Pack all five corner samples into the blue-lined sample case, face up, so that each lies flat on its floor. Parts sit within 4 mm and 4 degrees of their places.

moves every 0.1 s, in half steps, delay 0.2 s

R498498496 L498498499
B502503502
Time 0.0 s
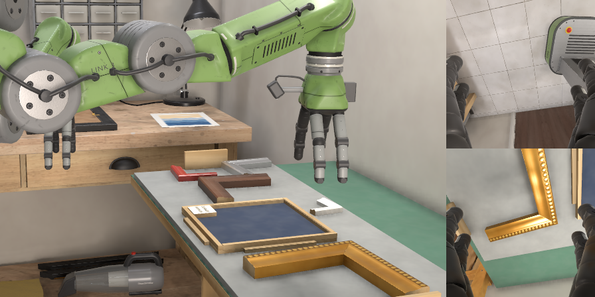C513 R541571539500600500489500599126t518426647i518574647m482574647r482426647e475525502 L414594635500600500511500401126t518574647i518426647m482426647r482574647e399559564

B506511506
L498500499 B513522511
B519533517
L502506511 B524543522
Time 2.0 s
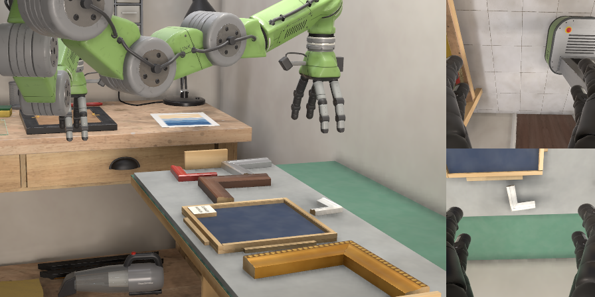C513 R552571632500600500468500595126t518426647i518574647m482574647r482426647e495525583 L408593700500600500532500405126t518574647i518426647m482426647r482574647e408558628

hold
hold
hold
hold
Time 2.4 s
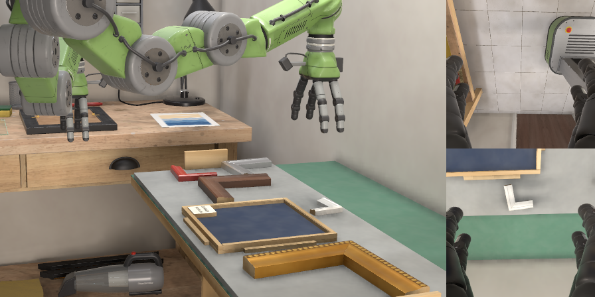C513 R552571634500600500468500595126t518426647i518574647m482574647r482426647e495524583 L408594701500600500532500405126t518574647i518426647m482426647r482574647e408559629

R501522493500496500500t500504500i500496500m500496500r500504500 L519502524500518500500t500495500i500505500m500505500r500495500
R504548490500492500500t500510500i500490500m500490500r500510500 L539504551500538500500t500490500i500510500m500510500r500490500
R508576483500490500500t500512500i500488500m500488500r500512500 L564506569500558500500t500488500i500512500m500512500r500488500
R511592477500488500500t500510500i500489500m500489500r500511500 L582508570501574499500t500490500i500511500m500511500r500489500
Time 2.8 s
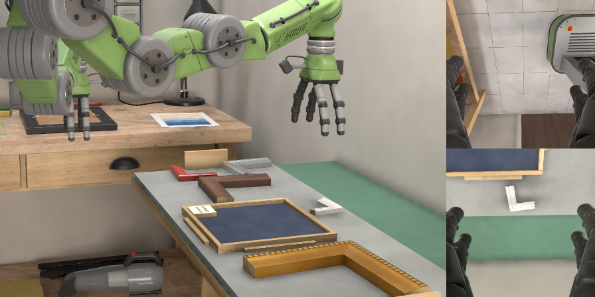C513 R552574632500600500466500594126t518429647i518571647m482571647r482429647e495525583 L411594704500600500523500403126t518571647i518429647m482429647r482571647e408559631

R512600473501486499500t500507500i500489500m500489500r500511500 L600508548501588499500t500493500i500511500m500511500r500489500
R511596474501484499500t500505500i500489500m500489500r500511500 L607506521503596497500t500495500i500511500m500511500r500489500
R506580476501486499500t500505500i500489500m500489500r500511500 L607506495503598497500t500495500i500511500m500511500r500489500
R505560480501490499500t500506500i500489500m500489500r500511500 L604508478503600497500t500494500i500511500m500511500r500489500
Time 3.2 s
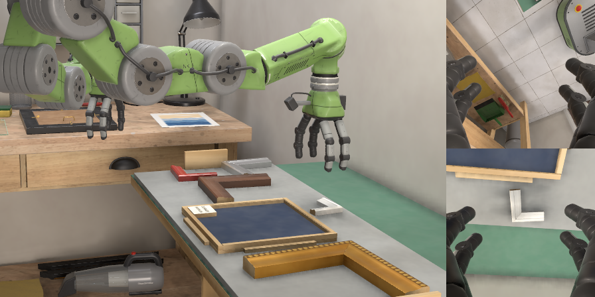C513 R555594629500600500458500591099t518442647i518556647m482556647r482444647e495537580 L429596717499600499468499405099t518558647i518444647m482444647r482556647e411558645

R503530489t500507500i500489500m500489500r500511500 L597510465501600499500t500493500i500511500m500511500r500489500
Rt500508500i500489500m500489500r500511500 L591510460501598499500t500492500i500511500m500511500r500489500
Rt500509500i500489500m500489500r500511500 L585510457500596497500t500491500i500512500m500512500r500488500e518506492
Rt500509500i500488500m500488500r500512500 L579510454500598497500t500491500i500512500m500512500r500488500e520506494
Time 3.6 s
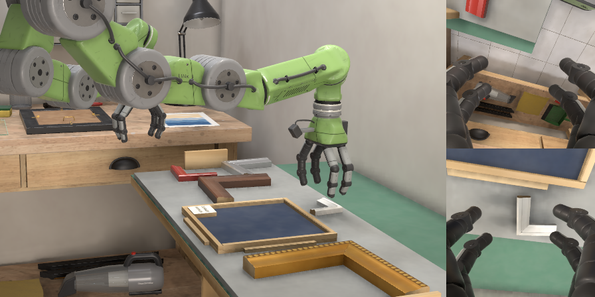C513 R556605626500600500452500588078t518449647i518543647m482543647r482457647e495544578 L451598712499600500413499450078t518551647i518457647m482457647r482543647e417557646

R497498497t500509500i500488500m500488500r500512500 L577510454499598499500t500491500i500512500m500512500r500488500e520502494
Rt500509500i500494500m500494500r500506500 L574510457500598500500t500491500i500505500m500505500r500495500e521504498
Rt500512500i500494500m500494500r500506500 L570510459500596497500t500488500i500505500m500505500r500495500e523502499
Rt500512499 L568508460500596497500t500488500e524498501
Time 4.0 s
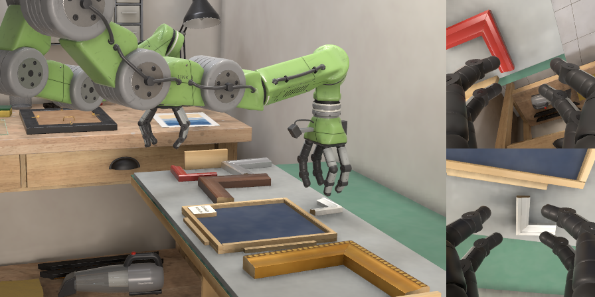C513 R556605626500600500452500588054t518460647i518530647m482530647r482470647e495544578 L468601703499600500402499520053t518540647i518470647m482470647r482530647e421558645

Rt500504499i500492498m500492498r500508498 L564508464499596499500t500494498i500512497m500512497r500488497
Rt500511497i500480494m500480494r500520494 L560510466500594500500t500498500i500502500m500502500r500498500
Rt500501500i500499499m500499499r500501499 L552508469501582499500t500498500
Rt500509499i500493498m500493498r500507498 L539504476500566497500i500496501m500496501r500504501
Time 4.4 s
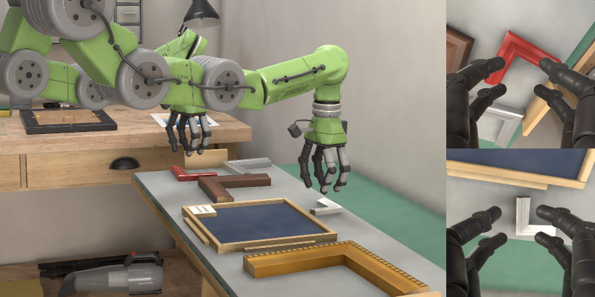C513 R556605626500600500452500588037t518471646i518523646m482523646r482477646e495544578 L482603696499600500439500579035t518528646i518477646m482477646r482523646e426557645

Rt500498502i500511503m500511503r500489503 L521502487500538497500
Rt500499501
Ri500508502m500508502r500492502 L498498496
hold
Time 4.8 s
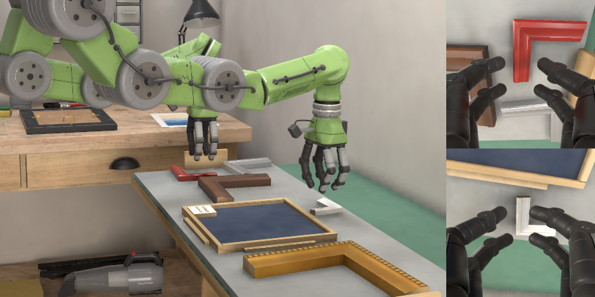C513 R556605626500600500452500588027t518477646i518520645m482520645r482480645e495544578 L490605692500600500474500597035t518526647i518475647m482475647r482525647e430556645

hold
L499498499
R498498496
R497498494 L497496497
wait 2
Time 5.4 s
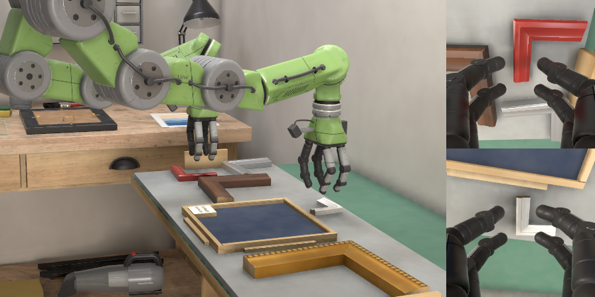C513 R556605626500600500452500588035t518475647i518525647m482525647r482475647e495544578 L490604692500600500474500597035t518526647i518474647m482474647r482526647e430556645

hold
R497520500500504500500t500501500
R494542503500508500500t500504499i500494499m500494499r500506499
R493552502500508500500t500502500i500498500m500498500r500502500
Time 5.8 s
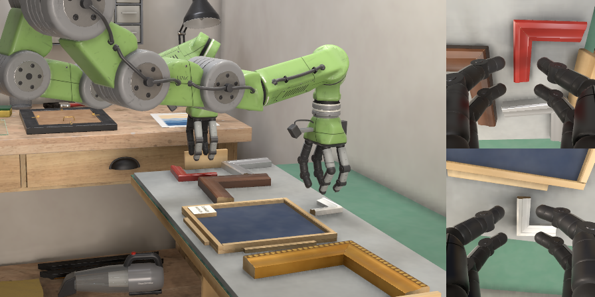C513 R556605626500600500452500588035t518475647i518525647m482525647r482475647e495545577 L489604692500600500474500597035t518526647i518474647m482474647r482526647e429556644

R496550499500506500500t500503499i500496499m500496499r500504499
R497540497t500501500i500499500m500499500r500501500
R499524499t500502500i500497500m500497500r500503500
R497512497t500505499i500493498m500493498r500507498
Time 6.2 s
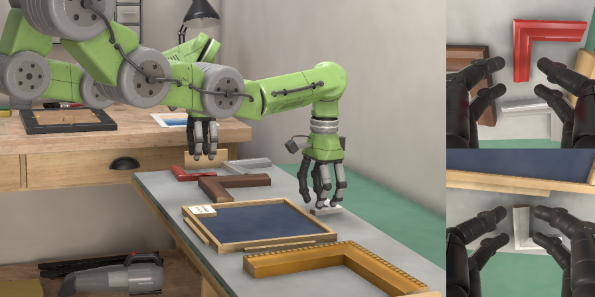C513 R555615626500600499457500590029t518477646i518522646m482522646r482478646e495548578 L489604692500600500474500597035t518526647i518474647m482474647r482526647e429556644

Rt500500501i500499500m500499500r500501500
Rt500503499i500495499m500495499r500505499
Rt500501501i500500502m500503502r500497502
Rt500504500i500498501m500503501r500497501
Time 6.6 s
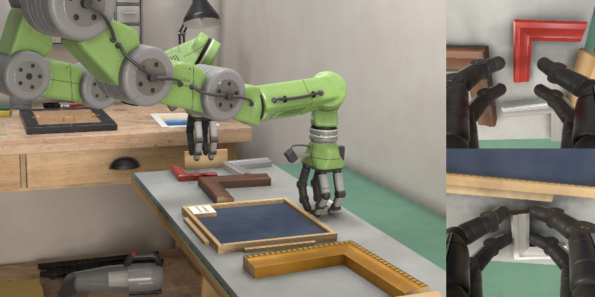C513 R555619626500600500457500590021t518481646i518518645m482518645r482482645e495549578 L489604692500600500474500597035t518526647i518474647m482474647r482526647e429556644

Rt500499500i500501500m500499500r500501500
Rt500503499i500495498m500493498r500507498
Rt500504498i500492497m500490497r500510497
Rt500503499i500496499m500496499r500504499
Rt500503499i500496499m500495499r500505499
